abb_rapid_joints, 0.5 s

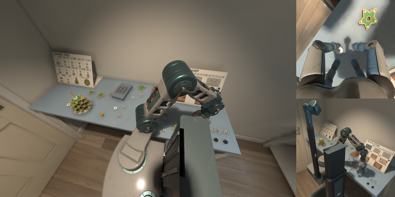R joints 105 55 17 118 0 45 -70, -300 -272 46, 1 1 -100, -1 -100 -1, 59, tips 0 -39 158, 39 0 157, 0 39 157, -39 0 157. Torso joints 575. Base. Head -78 50. Camera -45 88 703, 14 -63 -77, -98 -21 0
MoveAbsJ [104.8,55.5,17.3,118.1,0.5,45.2,-70.3], vmax, fine, tool0;
g_MoveTo 59.3;
Set_thumb [0.0,-39.4,157.6];
Set_index [39.5,0.0,157.3];
Set_middle [0.0,38.9,157.4];
Set_ring [-39.2,0.0,157.4];
Set_torso [575.4];
Set_base [0.0,0.0,0.0];
Set_head [-77.9,50.0];

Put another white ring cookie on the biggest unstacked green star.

MoveAbsJ [104.6,56.0,17.3,118.8,-0.1,43.8,-70.4], vmax, fine, tool0;
g_MoveTo 59.8;
Set_thumb [0.0,-39.3,157.7];
Set_index [39.8,0.0,157.4];
Set_middle [0.0,39.3,157.5];
Set_ring [-39.5,0.0,157.5];
Set_base [-0.1,0.0,0.0];
